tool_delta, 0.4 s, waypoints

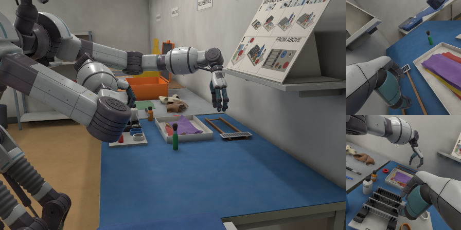R -240 318 1439, 8 97 22, 98 -12 17, 28, tips 21 34 153, 30 82 155, 6 82 155. L 211 339 1496, 1 100 -2, -19 2 98, 64, tips 22 -16 154, 30 -100 154, 6 -100 155. Base. Camera 455, 0 25 97, 100 2 0

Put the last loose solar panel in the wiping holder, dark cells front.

R484570469517524543501t500500500i500499500m500499500 L493463511500500500501t500500500i500500500m500500500 B500500500
